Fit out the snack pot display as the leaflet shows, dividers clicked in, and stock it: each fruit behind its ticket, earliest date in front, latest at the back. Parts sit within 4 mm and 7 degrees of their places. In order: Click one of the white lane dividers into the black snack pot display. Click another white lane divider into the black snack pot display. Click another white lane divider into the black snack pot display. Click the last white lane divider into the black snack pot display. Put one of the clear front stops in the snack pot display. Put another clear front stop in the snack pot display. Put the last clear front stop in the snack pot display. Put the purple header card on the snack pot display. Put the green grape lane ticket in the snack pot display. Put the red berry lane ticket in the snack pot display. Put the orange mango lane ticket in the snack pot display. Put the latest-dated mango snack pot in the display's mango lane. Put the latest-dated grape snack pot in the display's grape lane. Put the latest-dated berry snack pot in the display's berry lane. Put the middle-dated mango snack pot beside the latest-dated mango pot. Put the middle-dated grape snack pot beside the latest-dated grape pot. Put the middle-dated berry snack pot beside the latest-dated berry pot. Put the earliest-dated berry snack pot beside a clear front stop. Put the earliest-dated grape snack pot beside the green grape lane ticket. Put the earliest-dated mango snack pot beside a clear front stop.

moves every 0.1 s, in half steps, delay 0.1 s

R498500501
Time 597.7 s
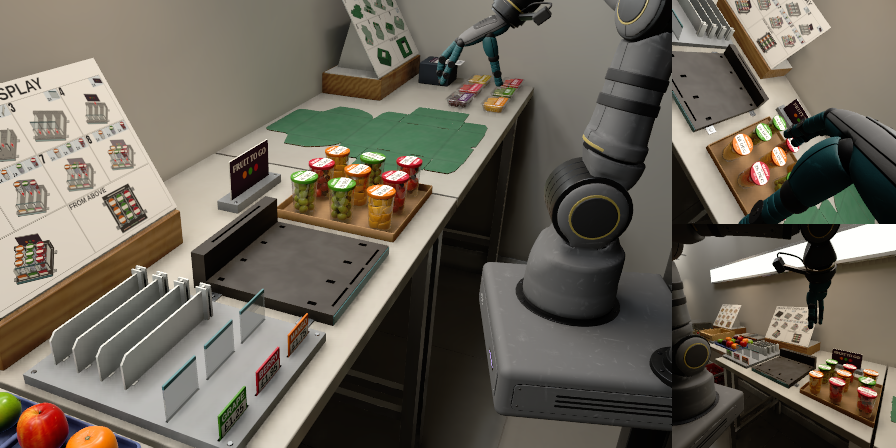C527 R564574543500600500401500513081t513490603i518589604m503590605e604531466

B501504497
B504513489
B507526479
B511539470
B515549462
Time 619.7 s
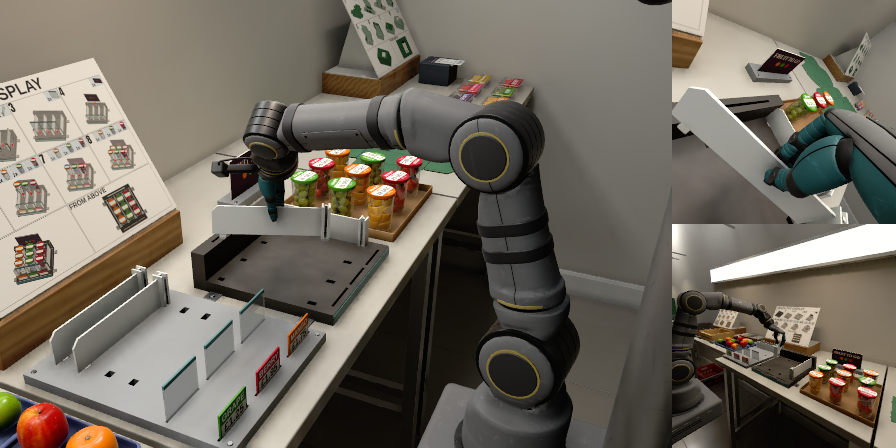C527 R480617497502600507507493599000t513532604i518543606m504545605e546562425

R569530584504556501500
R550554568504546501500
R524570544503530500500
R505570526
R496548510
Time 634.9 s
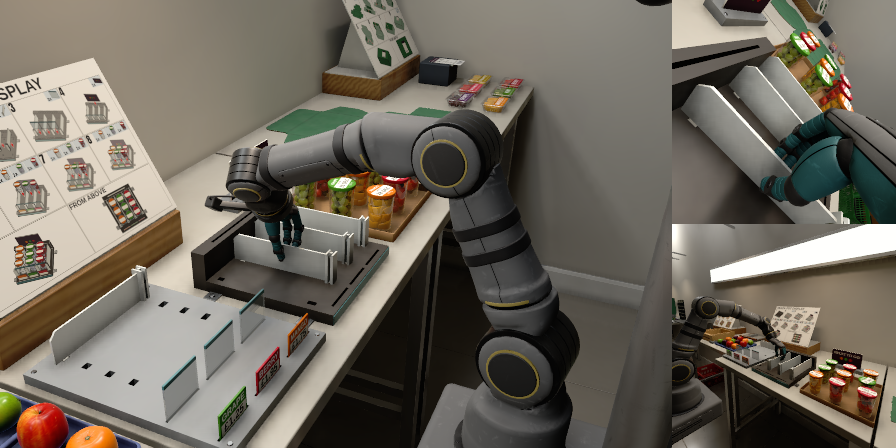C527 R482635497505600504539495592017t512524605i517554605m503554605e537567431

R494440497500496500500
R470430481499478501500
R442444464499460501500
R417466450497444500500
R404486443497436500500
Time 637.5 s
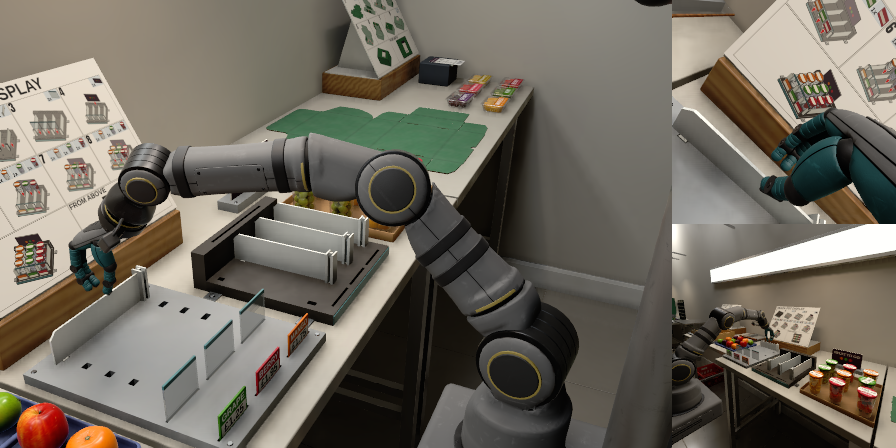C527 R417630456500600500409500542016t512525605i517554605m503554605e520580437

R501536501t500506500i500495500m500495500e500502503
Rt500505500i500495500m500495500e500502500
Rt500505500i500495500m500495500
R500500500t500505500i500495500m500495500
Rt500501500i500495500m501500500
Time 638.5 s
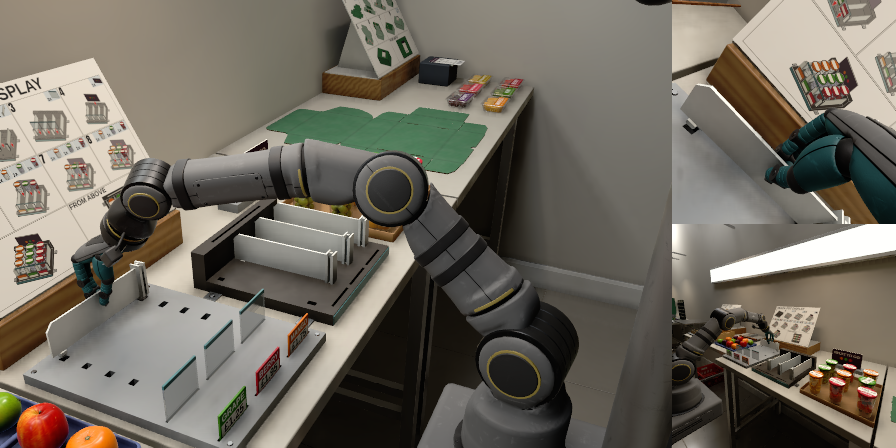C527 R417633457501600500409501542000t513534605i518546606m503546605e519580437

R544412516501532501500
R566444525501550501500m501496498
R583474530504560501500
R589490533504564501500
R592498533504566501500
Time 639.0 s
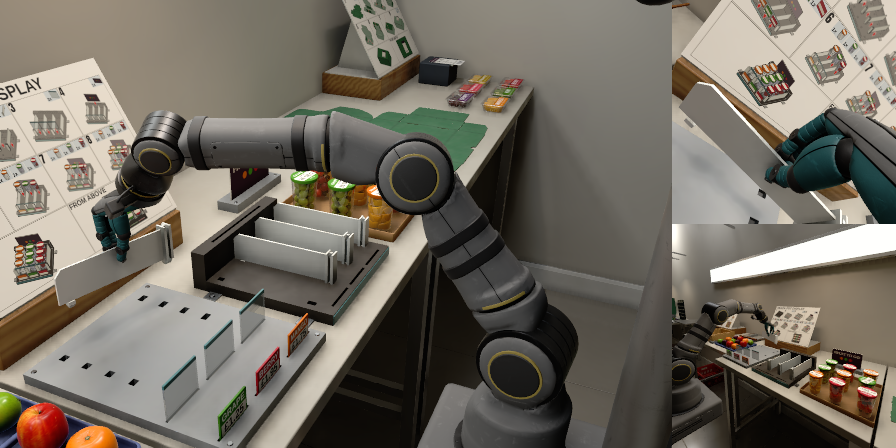C527 R427617460499600501422499563000t513535605i518546606m504546605e527572432

R592502533506568500500
R590502535506568500500
R589502533506566500500
R589502533506566500500
R589502533506566500500
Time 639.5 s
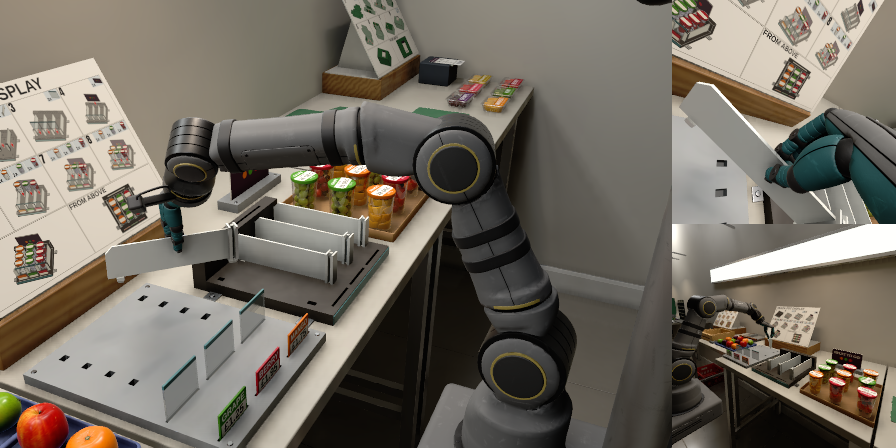C527 R446617467499600505462495592000t513535605i518546606m504546605e536566425

R589504533504566501500
R589504533503566500500
R589504533503566500500
R586510533504566499500
R573532532504560499500
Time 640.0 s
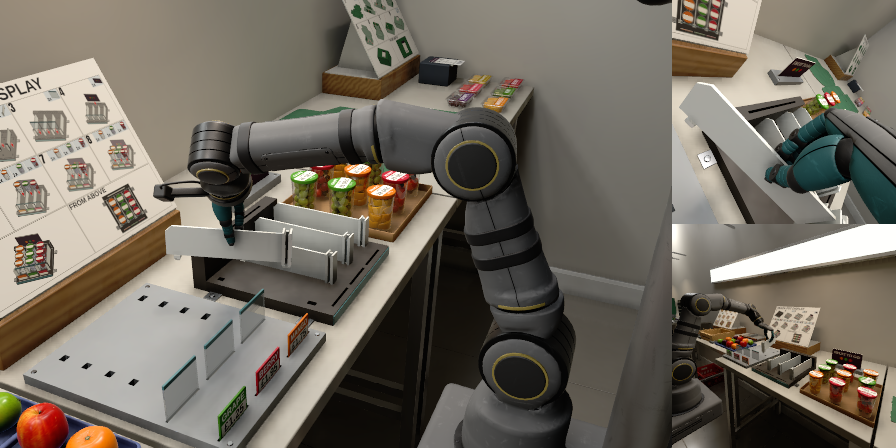C527 R465617474501600508510492599000t513535605i518546606m504546605e540564423

R556556529504550499500
R531570523503532500500
R510570516
R499548507
hold
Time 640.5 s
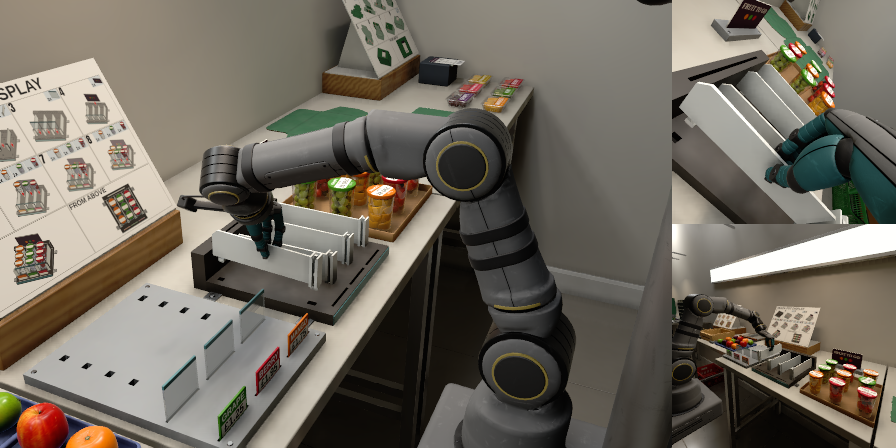C527 R476628480504599510541490591000t513535605i518546606m504546605e538565425

hold
hold
hold
R497504503494500497500
R494508503492500494500
R494512503490500493500
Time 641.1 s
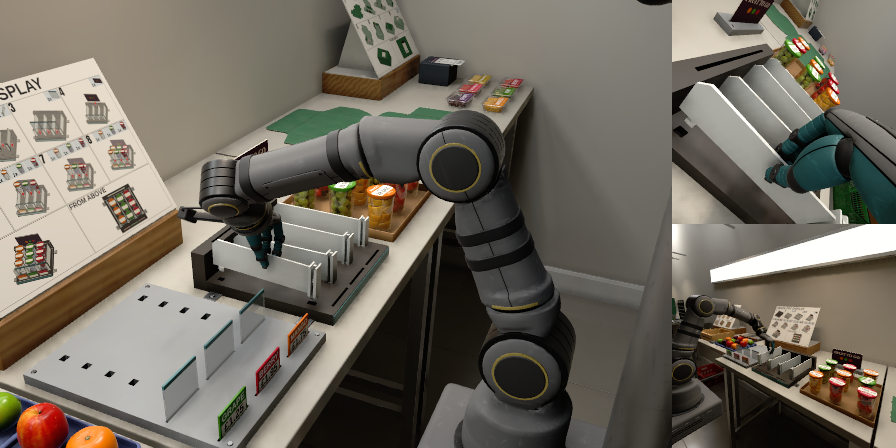C527 R476631480504599509541490591000t513535605i518546606m504546605e537566426

R493512501492500494500e489510517
R496510501
R497512503i499494498
R499512501
R500514500
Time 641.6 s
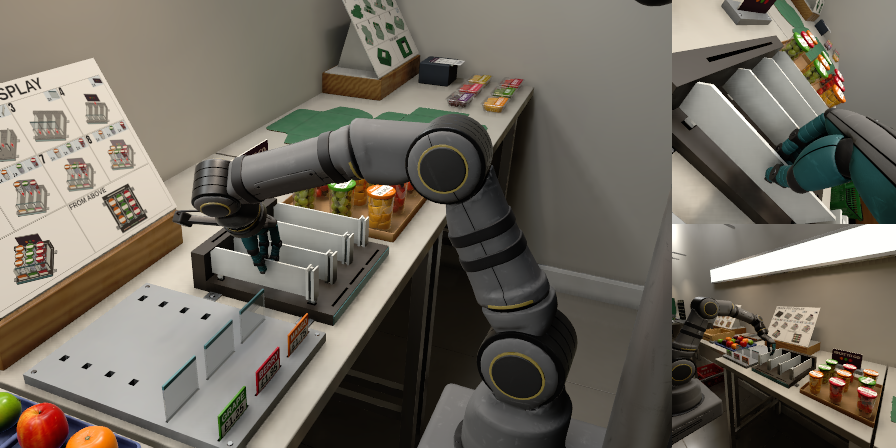C527 R475634480508600504541493591000t513535605i518546606m504546605e534567428

hold
hold
hold
hold
R499504501t502517494i499488495m500494498
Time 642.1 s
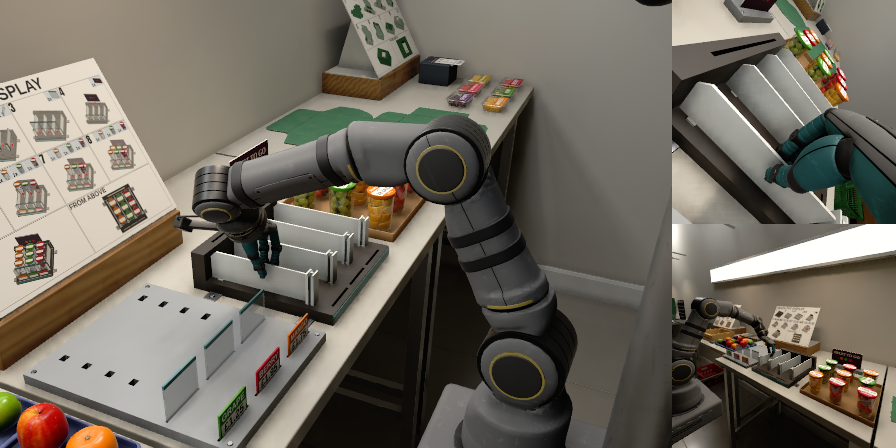C527 R475635480508600504541493591000t513535605i518546606m504546605e534568429

R499510501t504528486i498481490m500490495
R500514500t505535479i498476486m500487493
R500516500
R499520501
R499522501
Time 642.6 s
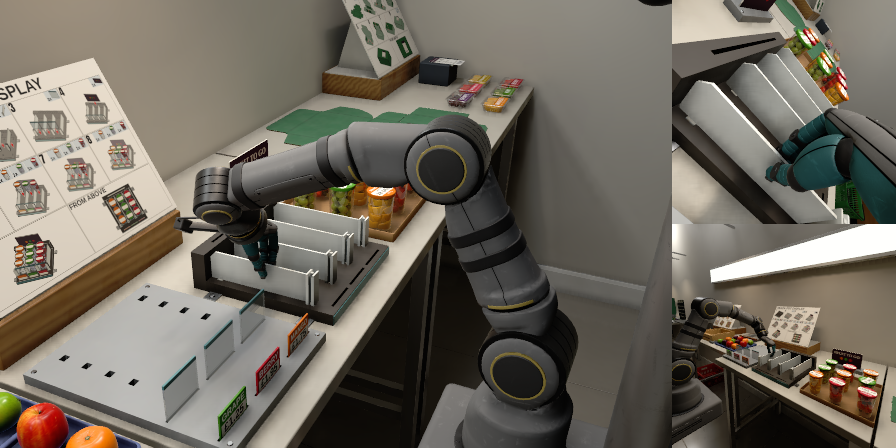C527 R475636480508600504541493591000t513536605i518544605m507545605e534568429

hold
R499518501t505535478i498478487
R499510501
R499504501
R499498501
R499494501
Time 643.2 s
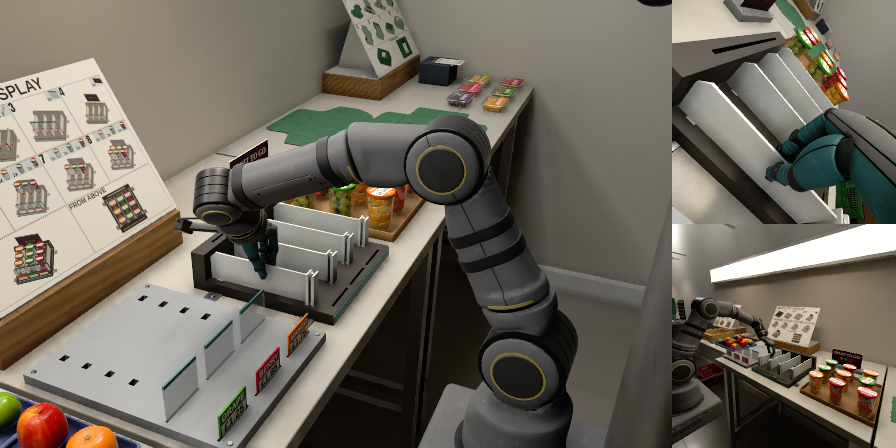C527 R475636480508600504541493591000t513536605i518545605m507545605e534568429

R499494501
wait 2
Rt502519492i499488495m497493497
R499498501t500501500i500499500m500499500
Rt500499500i500501500m501501500
Rt500499499i499501499m501501499
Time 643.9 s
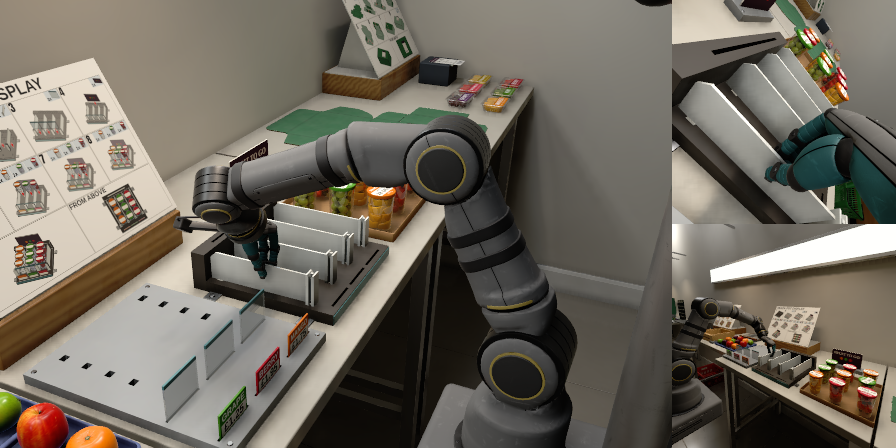C527 R475636480508600504541493591000t513535605i519545606m506546606e534568429

Rt500499499i499502499m501502499
Rt500498500i500503500m501503500
Rt500490500i500509500m500508500
Rt500492500i500506500m498506500
Rm497503500
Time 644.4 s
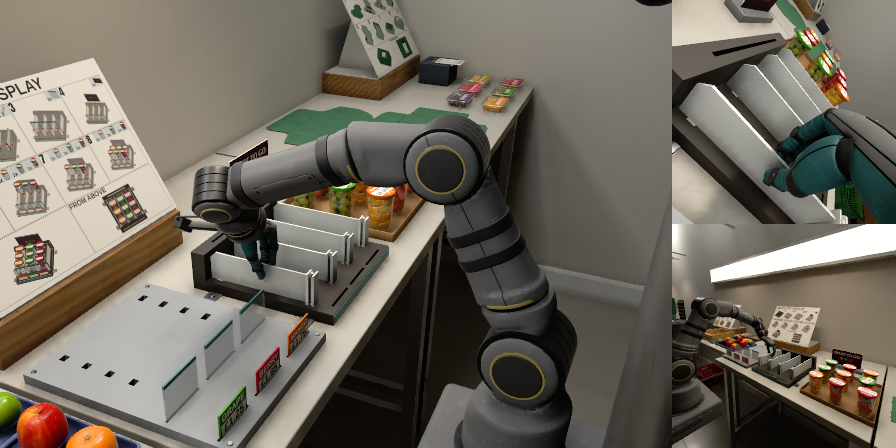C527 R475636480508600504541493591008t513530605i518550605m508551605e534568429

R501490501m497501500
R500462500m498500500
R496436499499492501500
R482434493497472500500m499500500
R468448487497452500500
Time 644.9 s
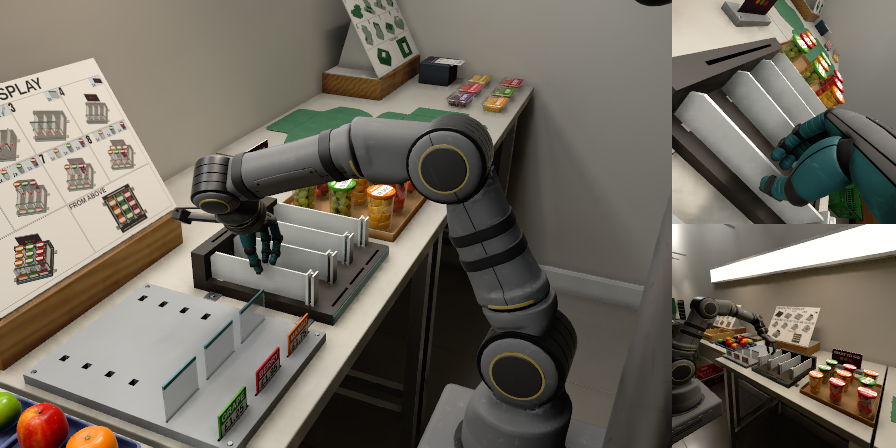C527 R474631480508600504540494591017t513525604i518554605m504554605e535567428

R458472483497438500500
R455488483496434501500
R455496483496432501500
R455498483496432501500
R455498483497432503500
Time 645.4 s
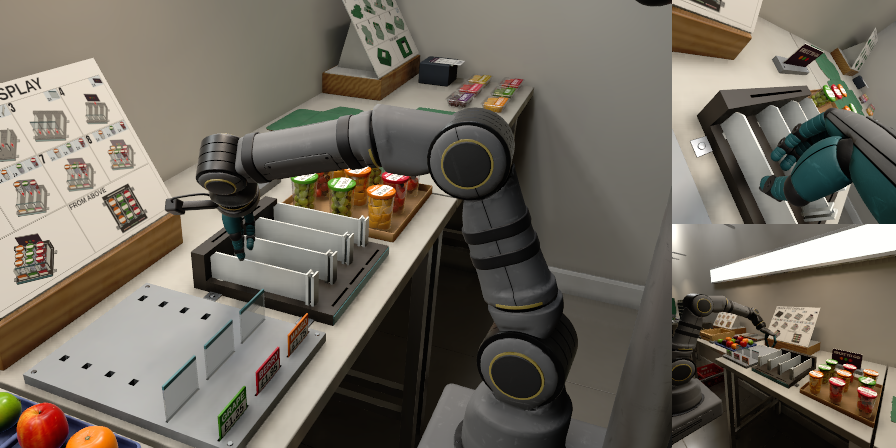C527 R466624476506600504499496600017t513524605i518554605m504554605e540564425

R455500480497432503500
R454500481497432503500
R455500483496432501500
R455498483496432501500
R455498483494432503500
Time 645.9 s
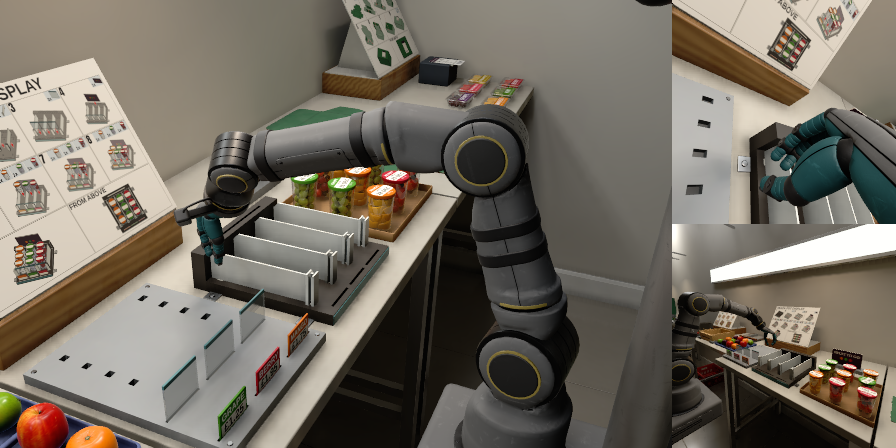C527 R456624472503600503450499587017t513524605i518554605m504554605e543563425

R455498483494432503500
R456500484496434501500
R461500485497442503500
R469500488497454503500
hold
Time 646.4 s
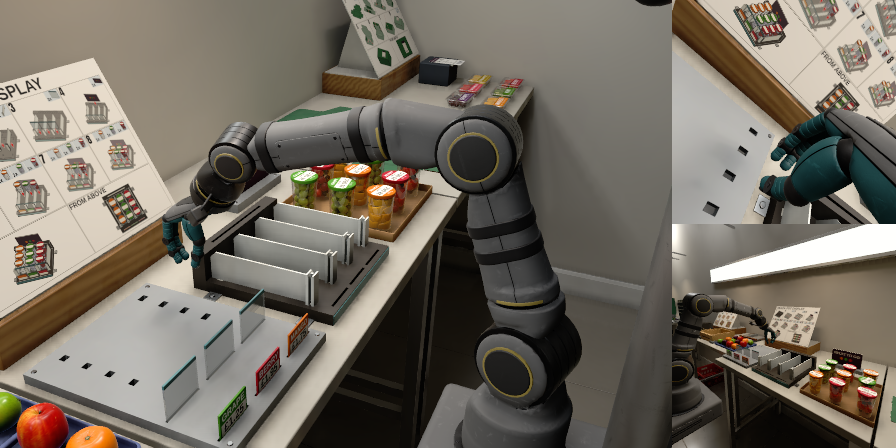C527 R446624468501600501415500553017t513524605i518554605m504554605e542564429

R492498500499488501500
R497500500
hold
hold
B498500500
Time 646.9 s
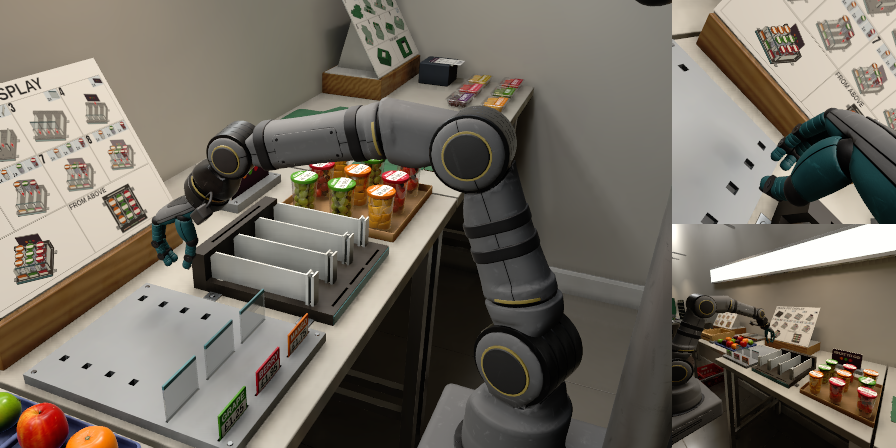C527 R444624467500600500409500542017t513524605i518554605m504554605e541565431

B488500500
B473500500
B459500499
B450500499
B448500500
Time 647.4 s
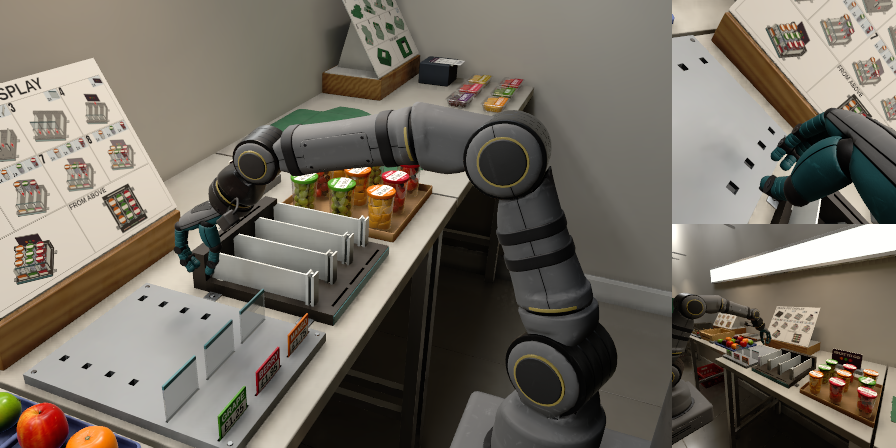C527 R456624462500600500409500542017t513524605i518554605m504554605e551565426

B454500500
B466500500
B482500500
hold
hold
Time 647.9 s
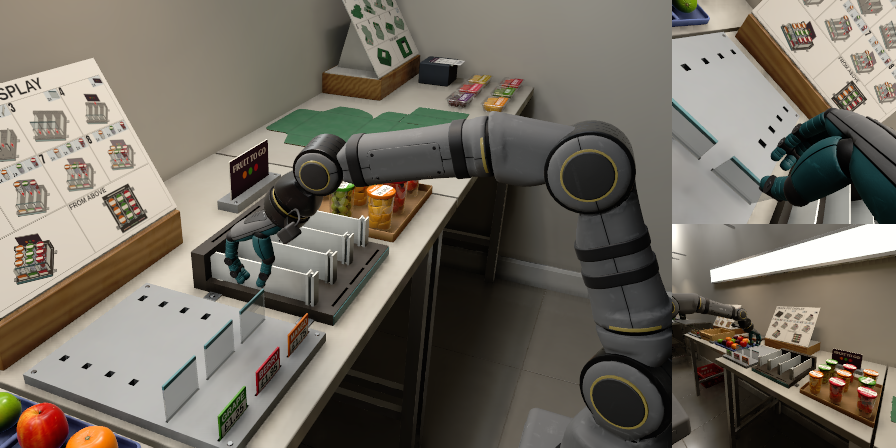C527 R473624454500600501409500542017t513524605i518554605m504554605e569565418

hold
hold
hold
hold
R501522501
R503544500
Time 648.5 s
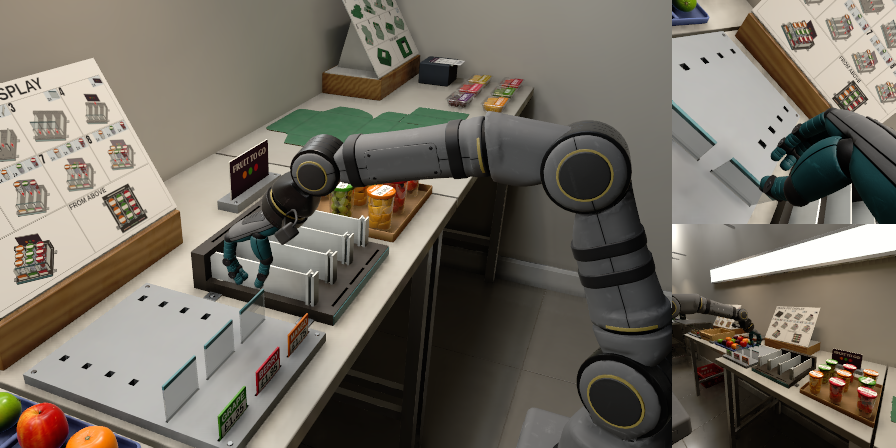C527 R472624454500600500409500542017t513524605i518554605m504554605e569565418

R503562500
R500564500t500503500i500499500m500497500
R500562500t500505500i500496500m500495500
R500554500t500505500m500495500
R501536501t500505500i500496500m500495500
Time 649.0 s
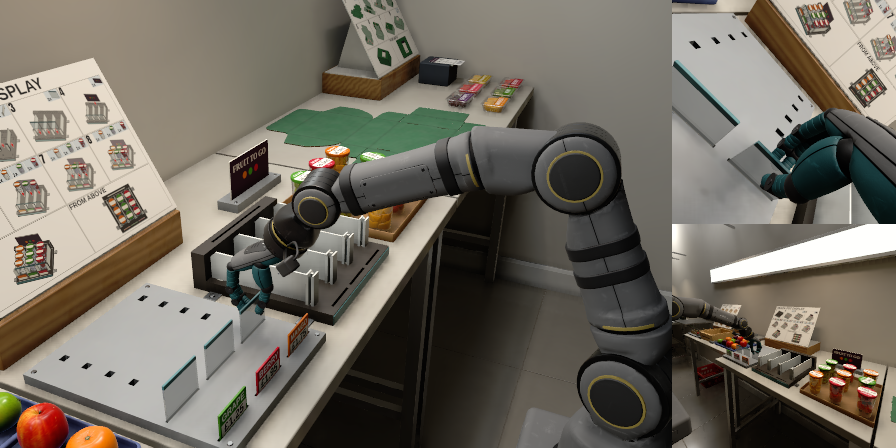C527 R472637454500600500409500542011t513528605i518552605m504551605e568566419

Rt500505500i500496500m500495500
Rt500505500i500496500m500495500
Rt500505500i500496500m500495500
R499500501t499500500i500496501m500499500
R499494501i500495500m500500499
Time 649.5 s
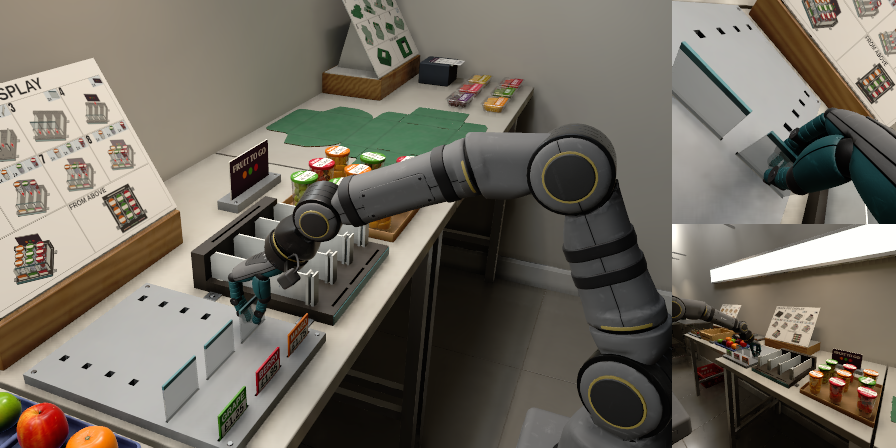C527 R473640454500600500409500542001t513532605i518546605m503545606e567567420

R500468500t500505499i499499499m500497499
R501432501t501511497i499497498m500496499
R508400511t502515495i499496497m500495498
R518386527t501513495i499494497
R539406554504498501500i499492497m501494497
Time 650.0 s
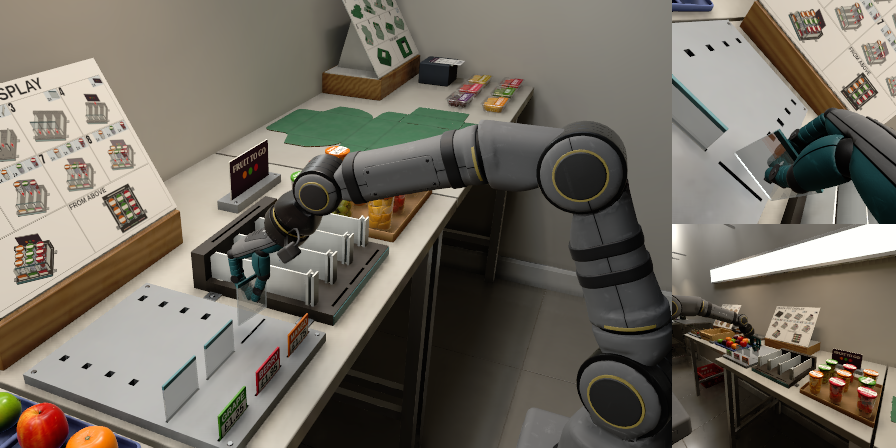C527 R473628455500600501409500542000t513534605i518546605m503544606e569565418

R557436581507498501500
R571466601510498501500
R577484609511500500500
R580494612511500500500
R580498612511500500500
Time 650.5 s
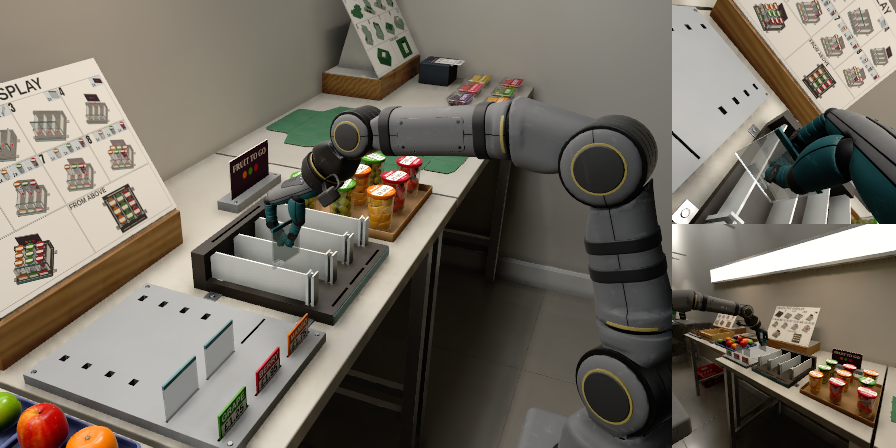C527 R486617474499600507409496541000t513534605i517546605m504544606e575563418

R580498612510500501500
R581500614510500501500
R580502612510500501500
R578508611511500500500
R570512597510500501500
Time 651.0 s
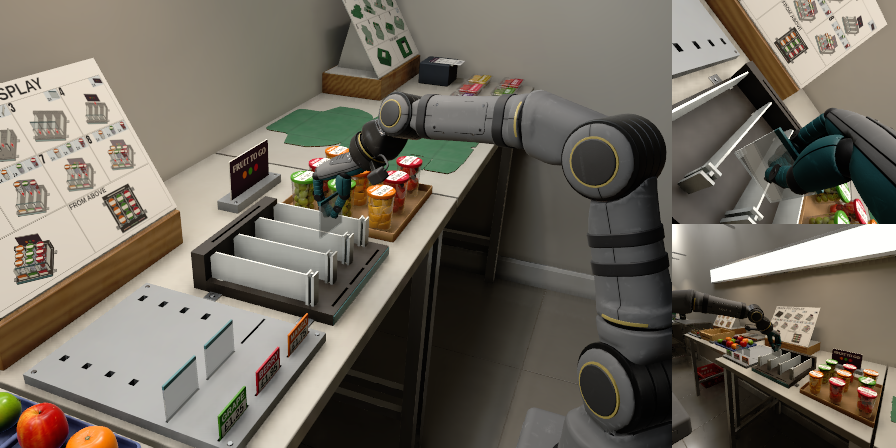C527 R503617498498599514409492541000t513534605i517546605m504544606e579564423

R557514581508500500500
R536510551
R517504526503500500500
hold
hold
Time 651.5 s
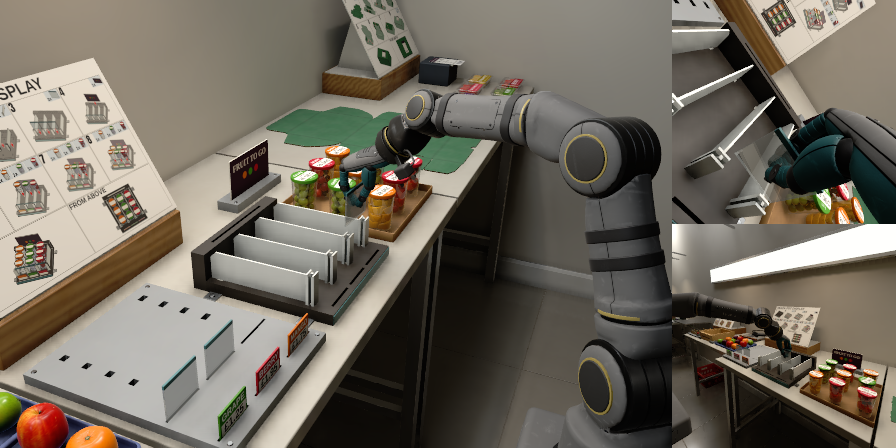C527 R513619512498598518409490540000t513534605i517546605m504544606e581567430

hold
R500502500503492494500
R499506499504484490500
R499508499506478486500
R499508499506478486500
R499512499503484489500
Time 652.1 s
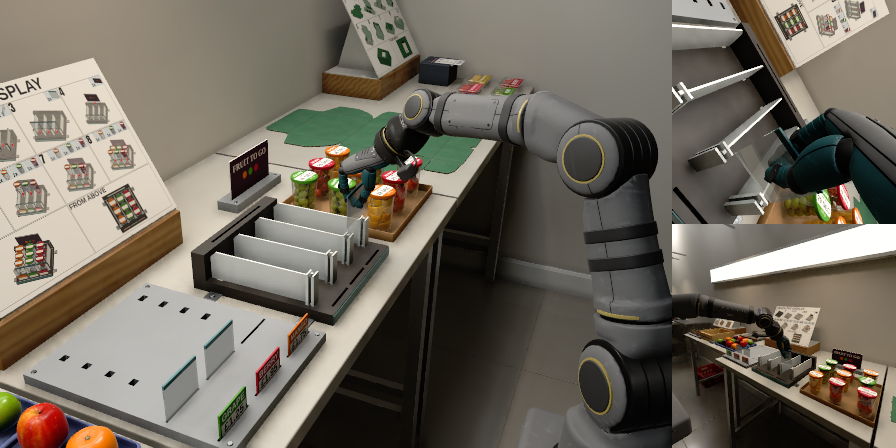C527 R513620512501598521405495531000t513534605i517546605m504544606e580567431

R499514499
R499514499
R497512497
R497512497t499512496i500493497m500494497
R497510497499500501500
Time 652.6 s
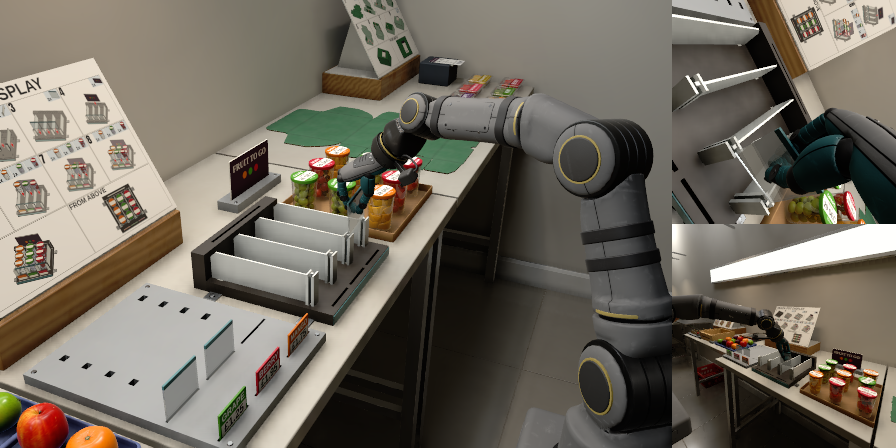C527 R513623511504598522404498526000t513534605i517546605m504544606e580568432

R500512500493500504500
R501514504486500506500
R504518510479500510500e511518534
R506524511477500511500
R504532510483500508500
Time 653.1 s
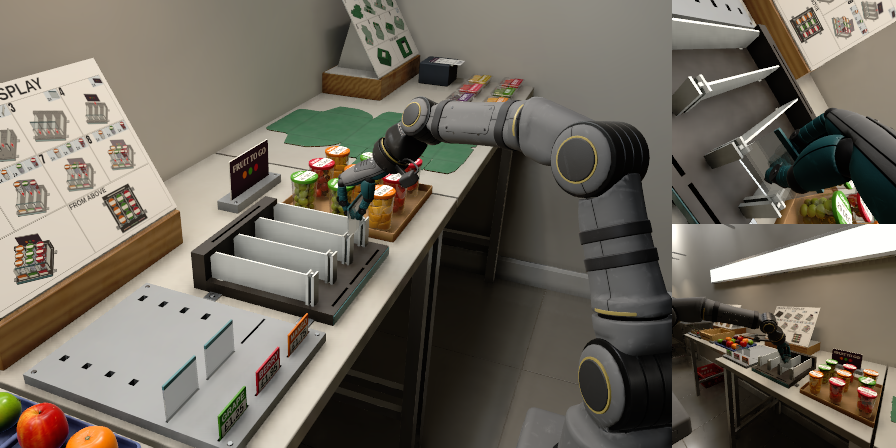C527 R513626512500599513404496527000t513534605i517546605m504544606e580570435

R501536504
R499540501
R500540500
R500532500
R500524500
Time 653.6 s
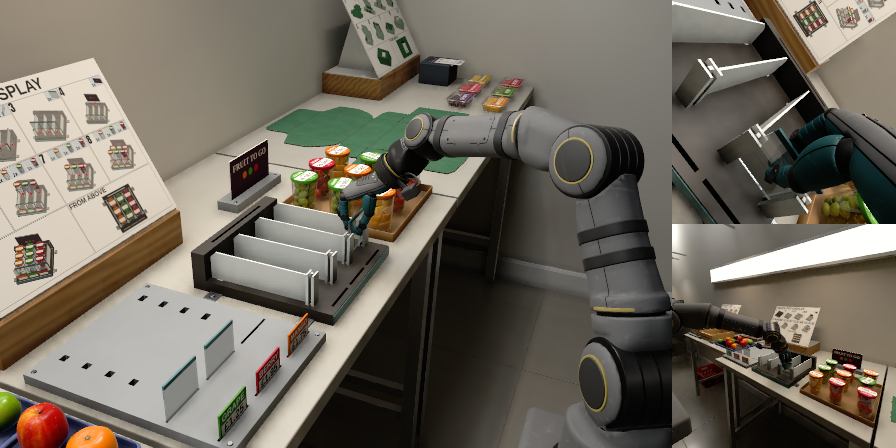C527 R513634512497600508404495527000t513534605i517546605m504544605e581572440

R500514500
hold
hold
Rt500509497i500495498m500495498
Rt500503499i500498499m500498499
Rt500499500i500501500m500501500
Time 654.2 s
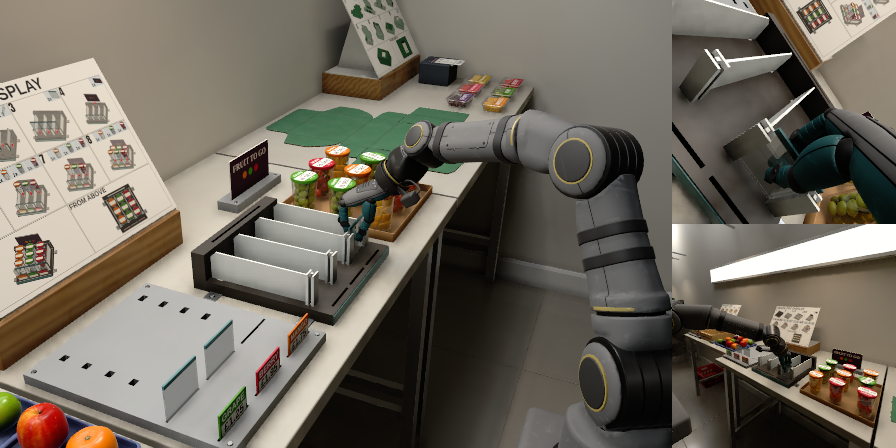C527 R513636512497600508404495527000t513534605i517546605m504544606e582573440

Rt500499500i500501500m500501500
Rt500498500i500502500m500502500
Rt500498500i500502500m500503500
R500498500t500494500i500505500m500506500
Rt500492500i500507500m500508500
R500490500t500494500i500505500
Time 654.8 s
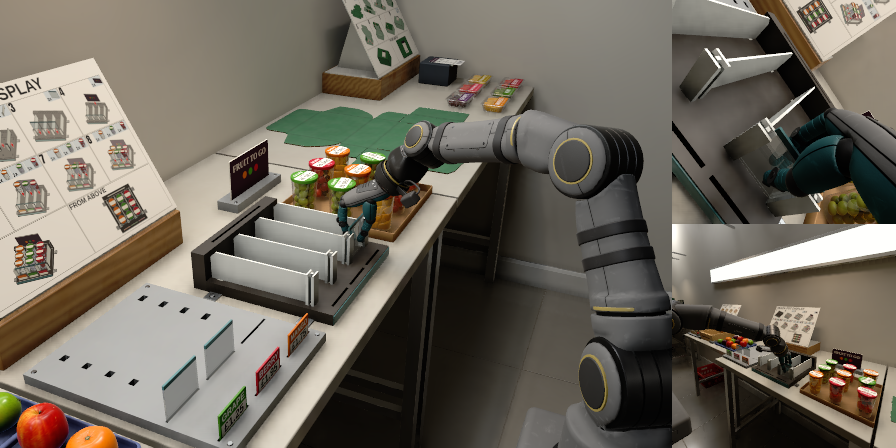C527 R513637512497600508404495527006t513530605i517549605m504548606e582573440

R499464501
R496436496
R485420479
R472422455497502500500
R452450426497504500500
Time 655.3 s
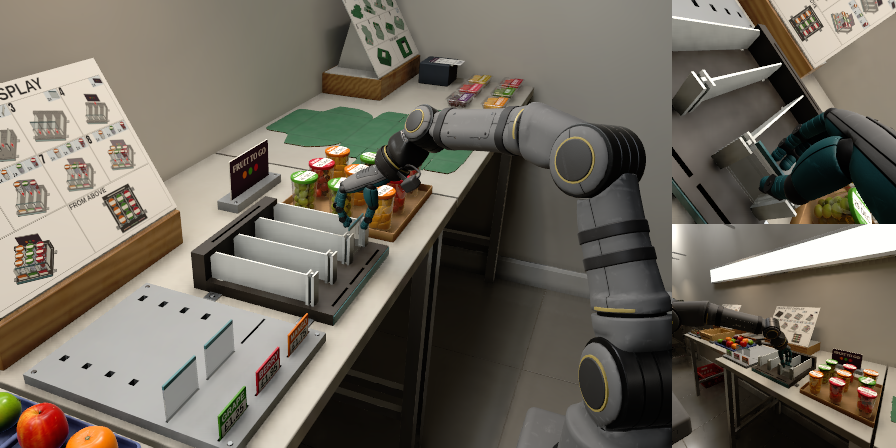C527 R512628511497600508404495527017t513524605i517554605m504554606e581571438

R439476406497506500500
R430496395497506500500
R429502391496506499500
R429504391496506499500
R429504391496506499500
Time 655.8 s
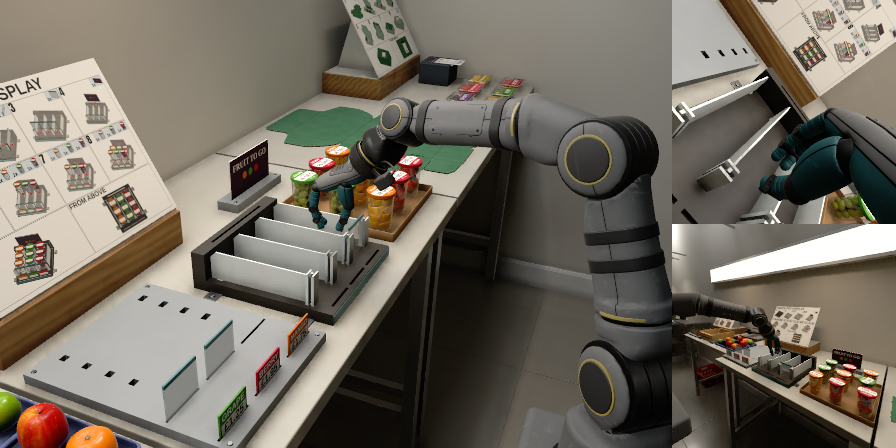C527 R500622492498600506405496531017t513524605i517554605m504554606e579565426

R429504391496506499500
R430502389497506500500
R429502391497506500500
R430502389497506500500
R429504391496508499500
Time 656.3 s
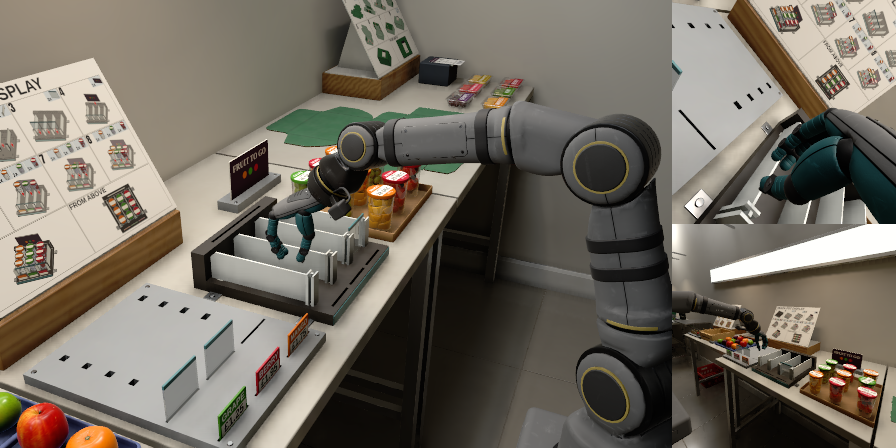C527 R485622468499600504406498535017t513524605i517554605m504554606e576563418

R429506391496508499500
R429510391496506499500
R430512395497506500500
R440512408497506500500
R452510426
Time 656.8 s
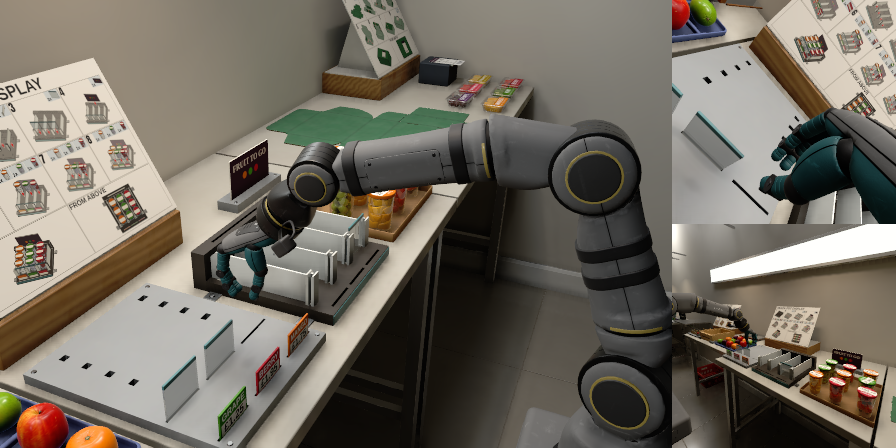C527 R469624444500600501408500540017t513524605i517554605m504554606e569564414

R471506456
hold
R496500496
hold
hold
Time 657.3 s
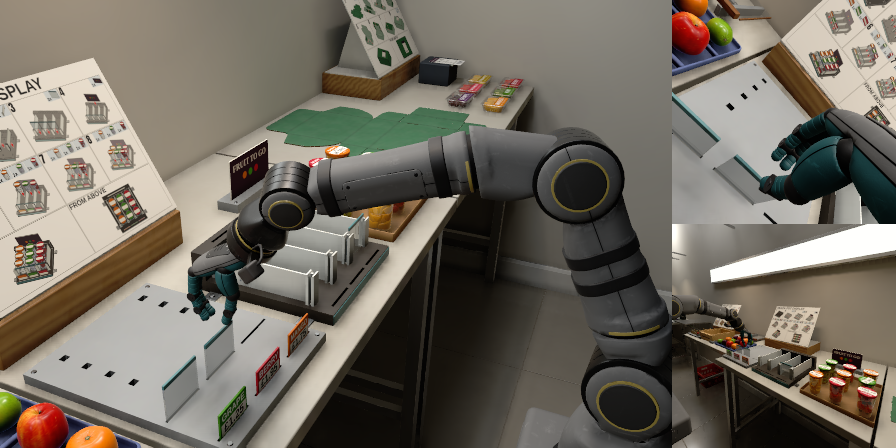C527 R463626434500600501409500542017t513524605i517554605m504554606e565566413

R501518501
R501538501497500500500
R501554501
R500560503t500505499i500497500m500496499
R500556503t500508499i500495500m500494499
R500550500
